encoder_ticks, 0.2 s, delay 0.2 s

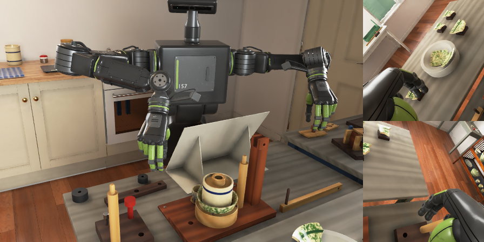R joints 106 45 -107 115 -115 80 -83, 492 -182 1038, -6 7 -100, 92 -38 -8, 46, tips 15 16 124, 24 77 125, 6 77 125, -10 40 66, -22 39 59. L joints 92 87 -77 127 79 -70 34, 410 336 1098, 0 0 -100, -99 14 0, 54, tips 15 -12 124, 24 -81 126, 6 -82 125, -10 -40 66, -22 -39 60. Torso joints 467. Base. Camera 1284 -286 1483, -91 18 -37, 19 98 3
3259,2560,827,3355,742,2957,1102,46,15,16,124,24,77,125,6,77,125,-10,40,66,-22,39,59,3095,3039,1171,3488,2946,1247,2434,54,15,-12,124,24,-81,126,6,-82,125,-10,-40,66,-22,-39,60,467,0,0,2048

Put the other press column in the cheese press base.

3260,2757,816,3290,754,2761,668,46,15,15,124,24,77,125,6,77,125,-10,40,66,-21,39,59,3094,3038,1171,3487,2946,1247,2433,54,15,-12,124,23,-82,126,6,-82,125,-10,-40,66,-21,-39,60,468,0,0,2048
